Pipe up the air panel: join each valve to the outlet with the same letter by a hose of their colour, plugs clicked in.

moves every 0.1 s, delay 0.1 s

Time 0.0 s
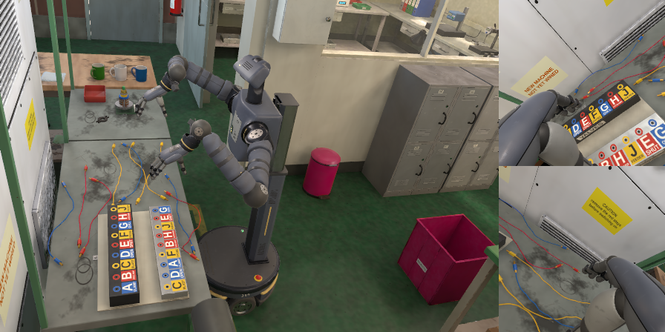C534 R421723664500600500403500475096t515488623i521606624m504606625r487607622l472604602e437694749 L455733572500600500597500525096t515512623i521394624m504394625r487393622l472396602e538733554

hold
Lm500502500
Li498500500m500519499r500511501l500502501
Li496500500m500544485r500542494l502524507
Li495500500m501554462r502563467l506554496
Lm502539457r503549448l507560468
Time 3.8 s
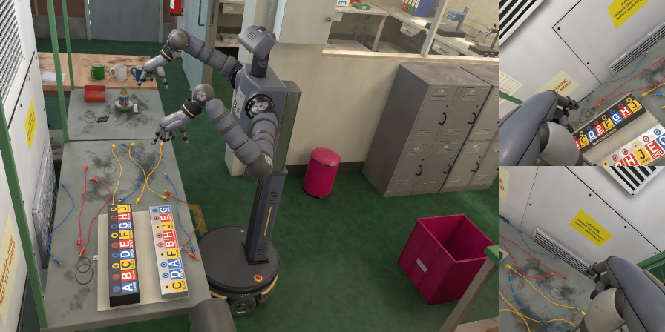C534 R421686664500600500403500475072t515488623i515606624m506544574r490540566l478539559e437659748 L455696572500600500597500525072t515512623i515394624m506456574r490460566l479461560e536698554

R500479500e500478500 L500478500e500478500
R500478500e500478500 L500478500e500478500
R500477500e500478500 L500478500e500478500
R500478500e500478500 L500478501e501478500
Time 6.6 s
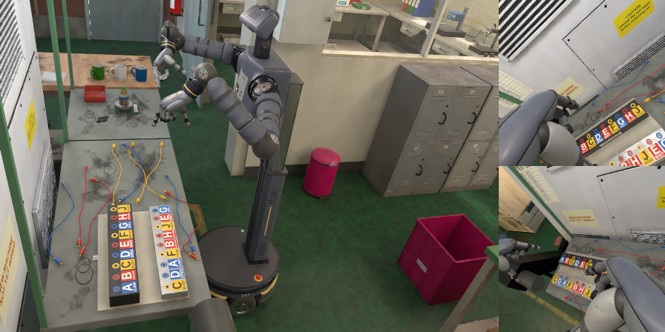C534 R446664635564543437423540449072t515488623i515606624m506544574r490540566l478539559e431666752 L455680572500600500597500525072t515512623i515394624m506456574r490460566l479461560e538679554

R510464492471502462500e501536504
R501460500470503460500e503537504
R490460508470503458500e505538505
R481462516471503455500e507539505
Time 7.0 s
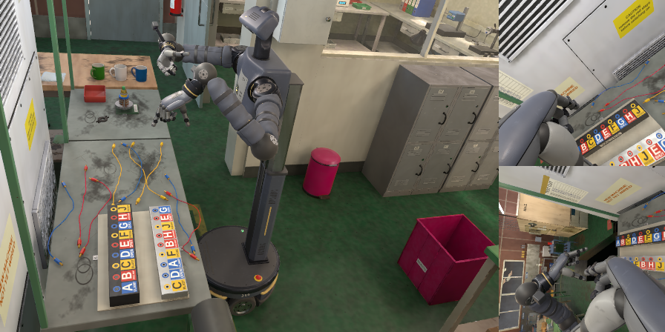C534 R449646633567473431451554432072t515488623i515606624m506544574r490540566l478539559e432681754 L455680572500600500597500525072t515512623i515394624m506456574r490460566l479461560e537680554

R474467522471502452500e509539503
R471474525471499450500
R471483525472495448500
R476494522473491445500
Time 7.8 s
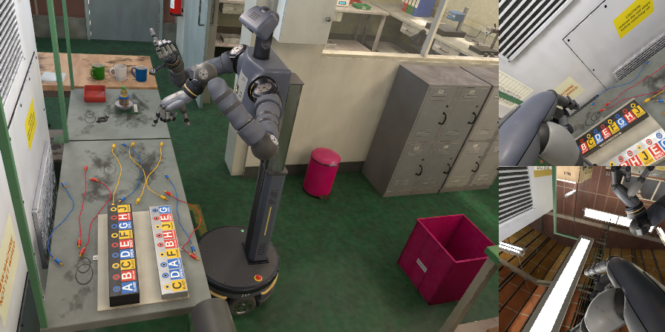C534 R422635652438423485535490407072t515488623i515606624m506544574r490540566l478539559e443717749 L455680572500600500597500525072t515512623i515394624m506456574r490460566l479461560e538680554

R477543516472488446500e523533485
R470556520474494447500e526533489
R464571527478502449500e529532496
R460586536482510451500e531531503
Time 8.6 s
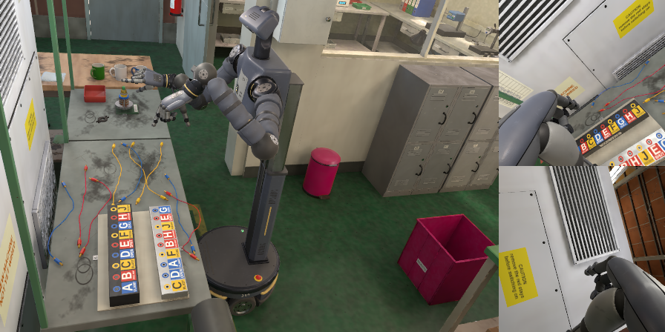C534 R395709682418555515449440438072t515488623i515606624m506544574r490540566l478539559e470743751 L455680572500600500597500525072t515512623i515394624m506456574r490460566l479461560e538680554

R506589552499520467500e530515512
R512580551502519471500e528512512
R516570548503518476500e525509512
R518560544504516479500e521506512
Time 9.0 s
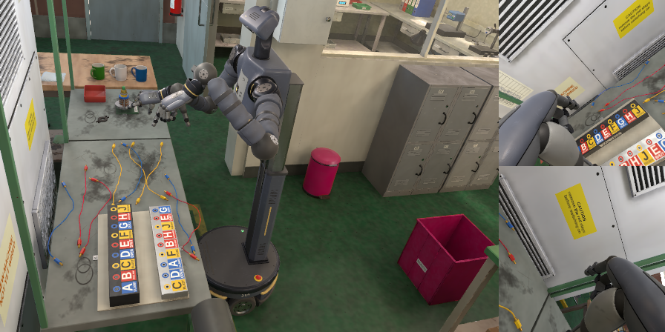C534 R399742702452581533417469455072t515488623i515606624m506544574r490540566l478539559e479747756 L455680572500600500597500525072t515512623i515394624m506456574r490460566l479461560e538680554

R518549540505513482500
R517539534504510486500
R515530527504509489500
R512521519503507492500
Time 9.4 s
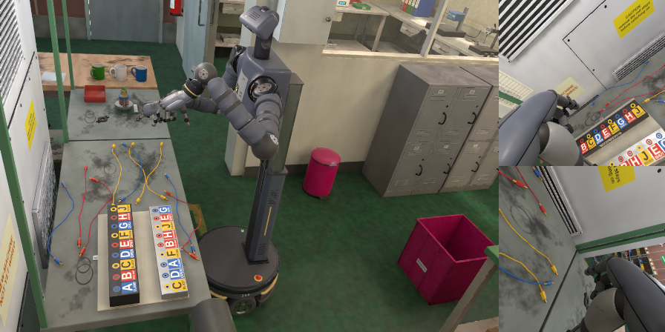C534 R407763720480587545405493470072t515488623i515606624m506544574r490540566l478539559e488750762 L455680572500600500597500525072t515512623i515394624m506456574r490460566l479461560e538680554

R508512511502504495500
R503505505
hold
hold
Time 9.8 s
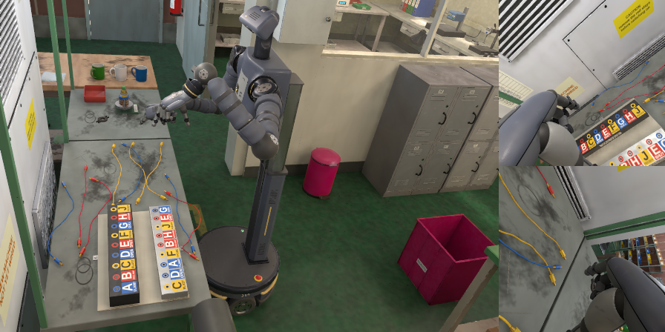C534 R410768724487587549403500475072t515488623i515606624m506544574r490540566l478539559e491750763 L455680572500600500597500525072t515512623i515394624m506456574r490460566l479461560e538680554

hold
L500500500
L497503499499499500500
L492509499498498499500e493507501
L487516498498498498500e486513503
L482522498497497498500e484516504
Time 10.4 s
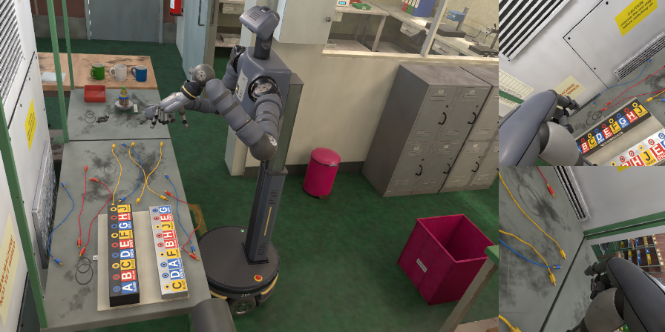C534 R410767724487587549403500475072t515488623i515606624m506544574r490540566l478539559e491750763 L453682572501600498596499527072t515512623i515394624m506456574r490460566l479461560e536681554

L479529498496496497500e481519506
L477535499495495497500e478524509
L476540501494494497500e477529512
L476545504493493497500e476533516
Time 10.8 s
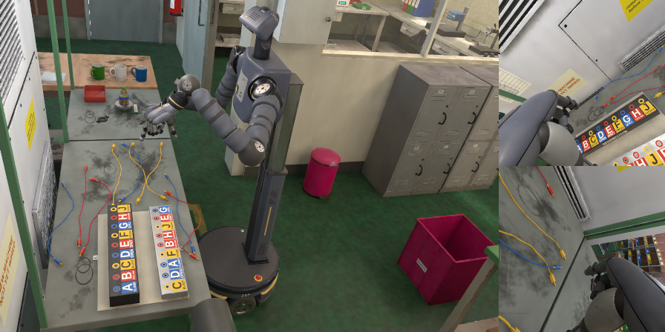C534 R410767724487587548403500475072t515488623i515606624m506544574r490540566l478539559e491750763 L444696570506600493594497533072t515512623i515394624m506456574r490460566l479461560e528690557

L477550507492493496500e476537520
L480554510492492496500e478540524
L484556514492492496500e482543528
L489557518492492496500e486544532
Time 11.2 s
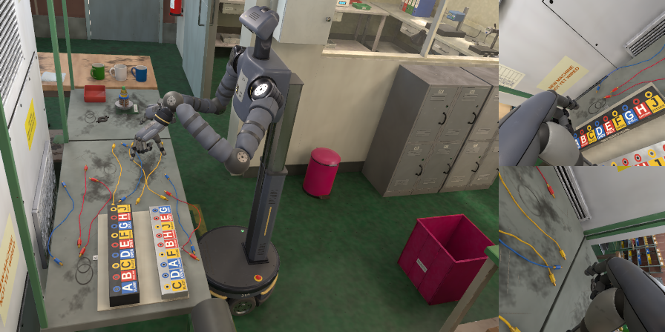C534 R410768724487587549403500475072t515488623i515606624m506544574r490540566l478539559e491750763 L434719573514598484589495544072t515512623i515394624m506456574r490460566l479461560e517706565

L494556522492492496500e490544536
L499553525491492497500e494543539
L504549527491492497500e498541540
L507545528492492497500e501537541
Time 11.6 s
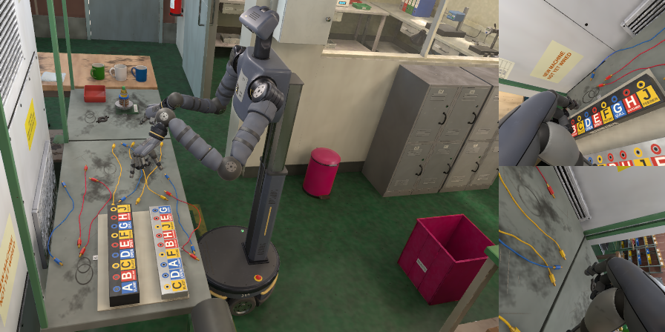C534 R410768724487587549403500475072t515488623i515606624m506544574r490540566l478539559e491750763 L432743582523594475583495556072t515512623i515394624m506456574r490460566l479461560e511725580

L510540529493493497500e505533541
L513534528493493498500e507528539
L514528526494494498500e508524536
L514523524495495498500e508519533
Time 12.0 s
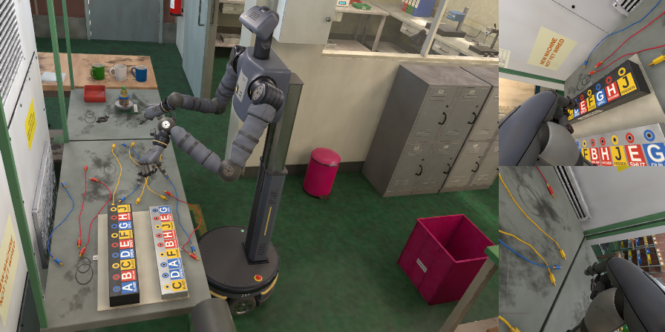C534 R410767724487587549403500475072t515488623i515606624m506544574r490540566l478539559e491750763 L437759595530590468576497565072t515512623i515394624m506456574r490460566l479461560e512740598

L513518521495495498500e508515528
L511514517496496499500e507511522
L508509512498498499500e506508516
L505505507499499499500e503504510
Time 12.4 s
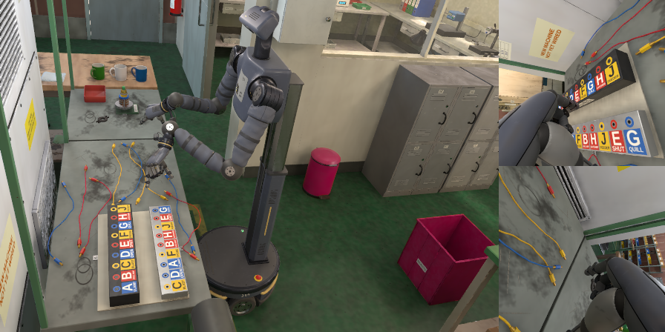C534 R410768724487587548403500475072t515488623i515606624m506544574r490540566l478539559e491750763 L442767603534587465572500570072t515512623i515394624m506456574r490460566l479461560e515747610

L502502503499499500500
hold
hold
B500500501
B500500508
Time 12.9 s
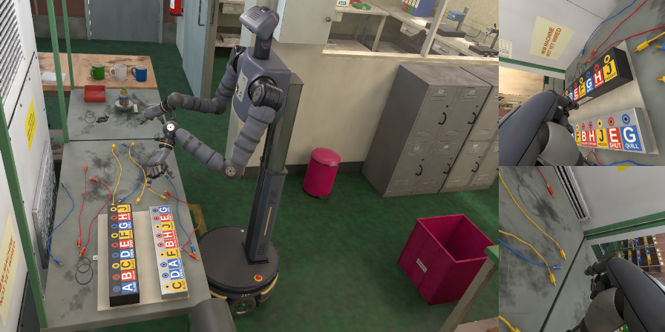C534 R410767724487587548403500475072t515488623i515606624m506544574r490540566l478539559e491750763 L443767605535587464571500570072t515512623i515394624m506456574r490460566l479461560e516748613

B500500520
L501500499 B500500533
B500500545
L501501498 B500500554
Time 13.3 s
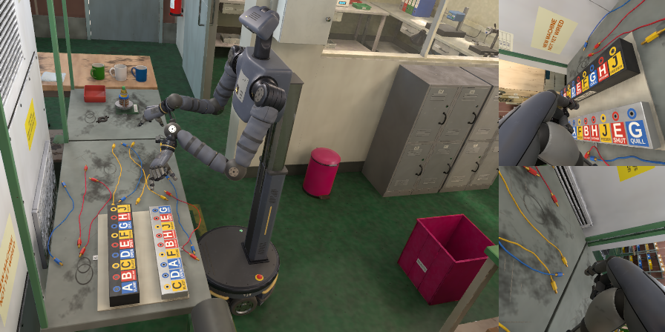C534 R409768717485587548405500470072t515488623i515606624m506544574r490540566l478539559e487750760 L448767599537587466567500574072t515512623i515394624m506456574r490460566l479461560e520748612

R500500498 L501500498 B500500562
B500500568
B500500573
R501499500 B500500576
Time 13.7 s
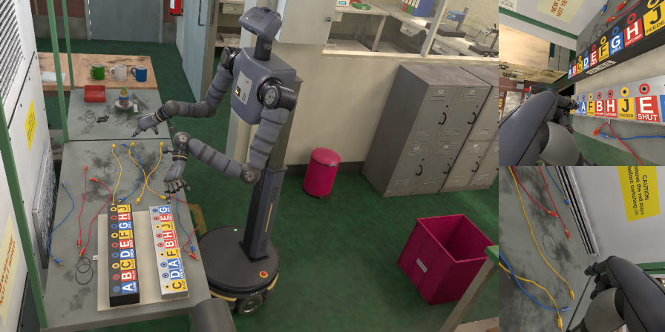C534 R407768691476587544412500453072t515488623i515606624m506544574r490540566l478539559e476750748 L467767583542587474552500585072t515512623i515394624m506456574r490460566l479461560e536748608

L501500500 B500500576
B500500574
B500500570
B500500564
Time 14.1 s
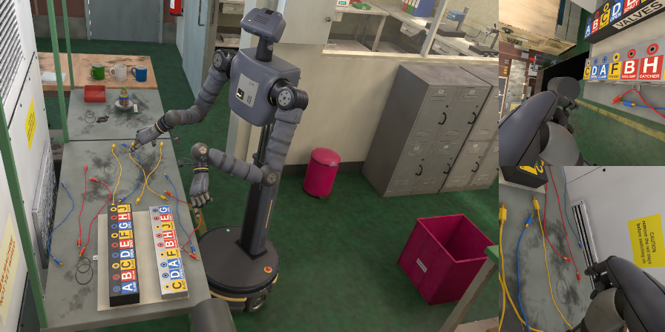C534 R412767659467587538425500434072t515488623i515606624m506544574r490540566l478539559e466750731 L495768568547587484531500595072t515512623i515394624m506456574r490460566l479461560e557748609

B500500556
B500500547
L499500501 B500500537
R499500501 B500500525
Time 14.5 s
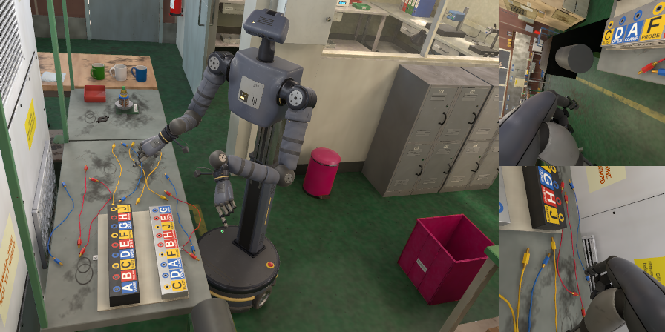C534 R421767635460586531439500421072t515488623i515606624m506544574r490540566l478539559e460750714 L520768561549587493513500599072t515512623i515394624m506456574r490460566l479461560e574748613

B500500512
R499500502 L498499500 B495500503
B481500499
L500499502 B467500499
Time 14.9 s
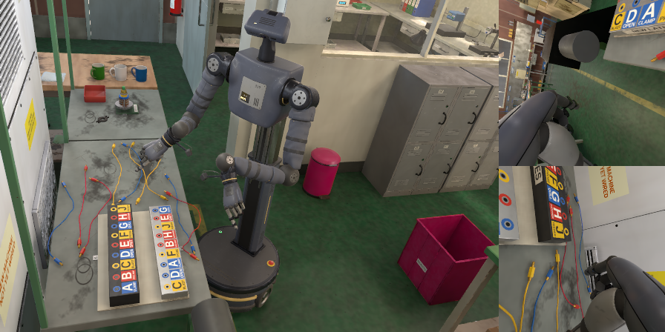C534 R423768632459586529442500419072t515488623i515606624m506544574r490540566l478539559e462750716 L525768561550587495509500600072t515512623i515394624m506456574r490460566l479461560e577748617

B461500499
B466500500
B480500500
B494500497
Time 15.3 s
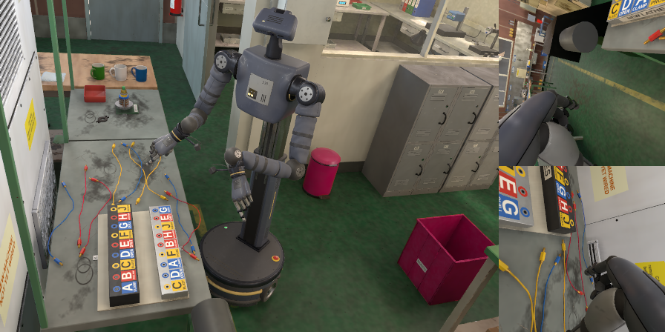C534 R433767645459587529441499419072t515488623i515606624m506544574r490540566l478539559e469750726 L534767574549587495510501600072t515512623i515394624m506456574r490460566l479461560e584748626

B501500490
B502500479
R500500502 B501500468
L502496506 B500500459
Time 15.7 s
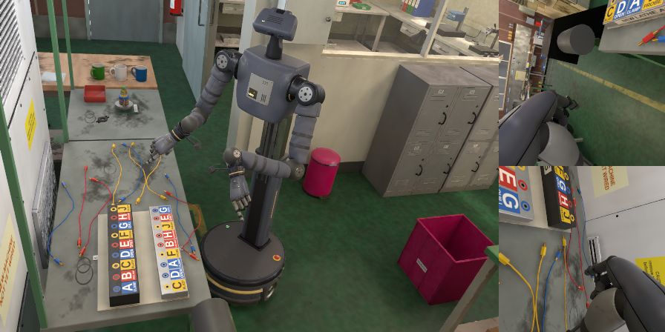C534 R429768649461586531438500421072t515488623i515606624m506544574r490540566l478539559e470750731 L528768574550587493514500599072t515512623i515394624m506456574r490460566l479461560e580748626

R502498505 B499500450
B499500442
B500500436
L498501499 B501500431
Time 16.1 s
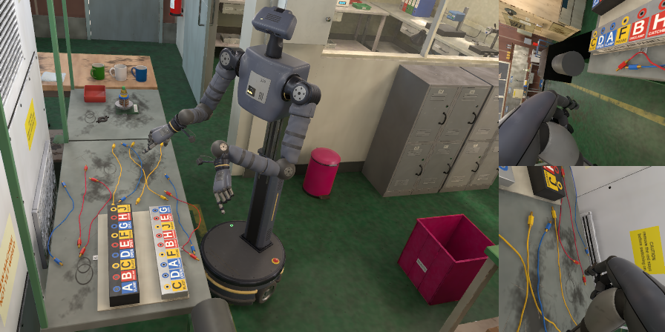C534 R422767672466587537426500432072t515488623i515606624m506544574r490540566l478539559e476750746 L507767581548587485530500596072t515512623i515394624m506456574r490460566l479461560e565748623

R500500501 B500500426
B500500423
R501499502 B500500422
B500500421
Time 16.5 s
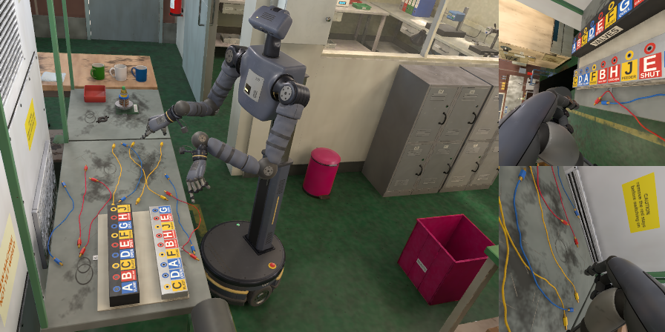C534 R417768698474587543414500448072t515488623i515606624m506544574r490540566l478539559e483750759 L482767593544587476548500588072t515512623i515394624m506456574r490460566l479461560e550748622

B500500422
B500500425
B500500430
B500500435
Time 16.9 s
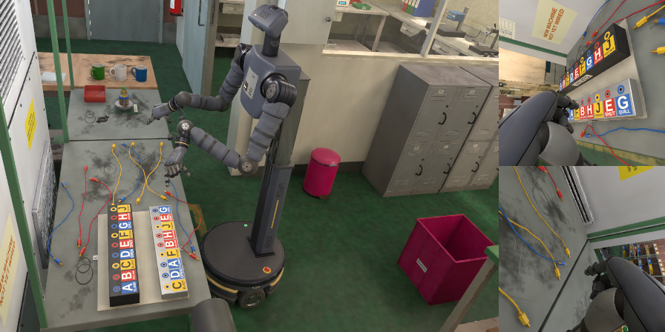C534 R418768731485587548405500470072t515488623i515606624m506544574r490540566l478539559e497750774 L457767613537587466567500574072t515512623i515394624m506456574r490460566l479461560e530748626

B500500441
B500500448
B500500457
R500500499 B500500466
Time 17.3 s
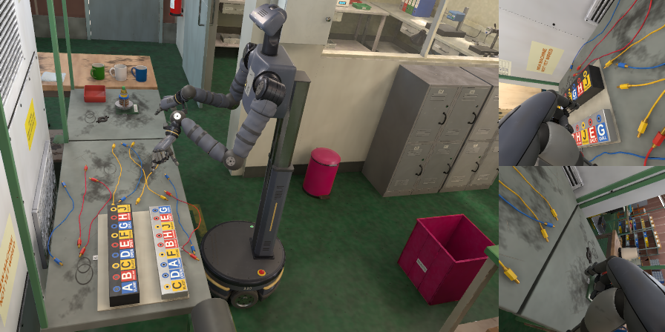C534 R425767756494587550401500488072t515488623i515606624m506544574r490540566l478539559e510750784 L441767633530587460580500561072t515512623i515394624m506456574r490460566l479461560e515748632

L501500498 B500500476
R500500498 B500500487
hold
hold
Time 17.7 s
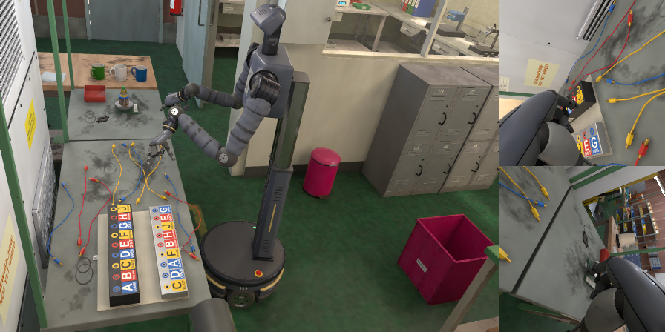C534 R429768765498587550400500496072t515488623i515606624m506544574r490540566l478539559e516750787 L436767642527587458584500554072t515512623i515394624m506456574r490460566l479461560e509748635

L500500499
hold
hold
R497510493503500499500t500502501i500498501 L495510495498496498500t500498501i500502501
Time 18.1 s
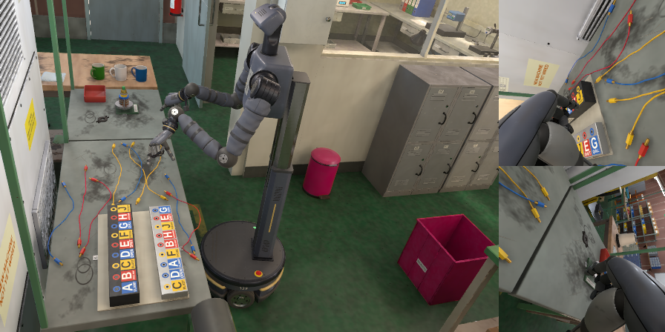C534 R429768765498587550400500496072t515488623i515606624m506544574r490540566l478539559e516750787 L436767641527587458584500554072t515512623i515394624m506456574r490460566l479461560e509748635

R493522485507499498500t500510502i500490502 L489522489495491495500t500490502i500510502
R490530480509499497500t500512501i500488501 L487530485494489492500t500488501i500512501
R488533477510499497500t500513501i500490500 L489534483494487491500t500487501i500510500
R489535476511499497500t500508500i500494497e479497486 L496536484494486491500t500492500i500506497
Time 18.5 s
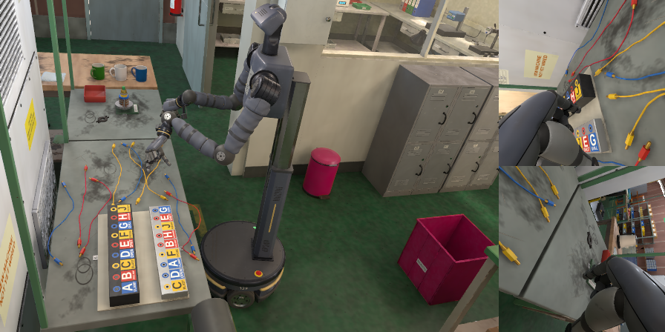C534 R427776760499582557400503495059t515495624i515595627m506544574r490540566l478539559e513751781 L433775637538582457578497563060t515505624i515405627m506456574r490460566l479461560e505746638

R490535476511498497500i500491488e476495485 L505535485494487491500i500509488
R490535478510498497500t500501497i501488482e480496476 L515535486495487490500t500499497i501512482
R490534477510498497500t500505493i501490486e482497470 L521534487496488490500t500495493i501510486
R492528481508499498500t500511485 L520528488497490492500t500489485
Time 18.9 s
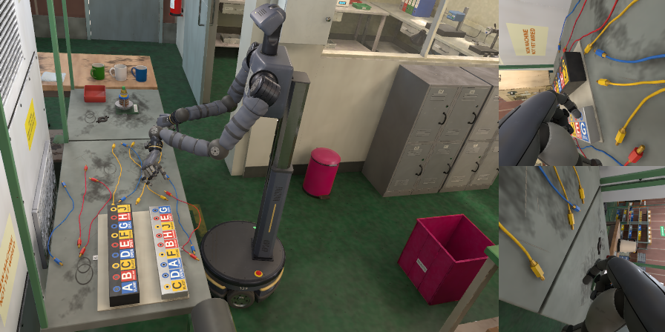C534 R422793749501570572401508494041t515505624i516579611m506544574r490540566l478539559e503749768 L437792630561569462560491580042t515495624i516421611m506456574r490460566l479461560e498744644

R494520486506499499500t500510484i500497498 L516521492498493495500t500490484i500503499
R497510493t501510489i500497500 L509510497499496497500t501490489i500503500
Rt500503502i501493498m500500499r500500499l501500499 L504502500t500497502i501508498m500500499r500500499l500500499
R501501501t500500499i500498500m501500500r499500500l501500500 Lt500499499i500502500m499500500l501500500
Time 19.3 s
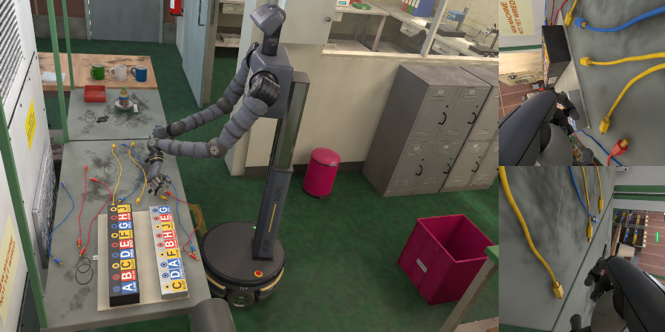C534 R420799743501563577401510494027t516517608i516575607m506544574r490540566l478539559e500748762 L443800627569564466551489585027t516483608i516425608m506456574r490460566l479461560e498744646

Rt500504497i500497499m501500500r500500499 Lt500496497i500503499m500500499
Rt501513493i501491497m500500498r500501498l500500498 Lt501488493i501509497m500500498r500499498l500500498
Rt501502499i500502501m499500500r500500501l500500501 L500501499t501499499i500498500m500500501r500500501l499500500
R500504500t501501501i500498502r500500501l500500501 Lt500503501r500500501l500500501
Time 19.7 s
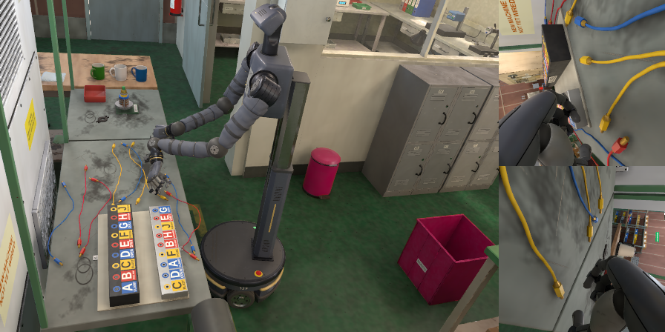C534 R420800744501564577401510493017t516523606i517568606m507544573r490540565l479539559e500748763 L443800628569564466551489585017t516477606i517432606m506456573r490460565l479461559e498744645

R500513500t501500501
R501517500t500503500
R501515500500499499500t500504499i501496498m500500499r500500499l500500499
R500512499t500507498i501492497m500500497r500500497l501500497
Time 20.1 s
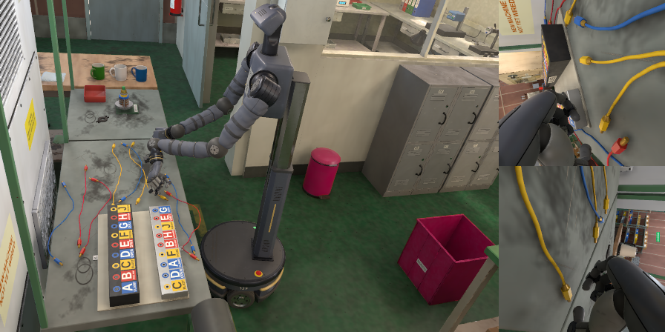C534 R420804744501564577401510493014t517526606i517567608m506543574r490540566l479539560e500748761 L443800628569564466551489585023t516479607i517427607m506456575r490460566l479461560e498744645

R500509499t500499500i500499500m500500501r500500501l501500500
R500505500t500498501i499503502r500500501l500500501
R500502501
hold
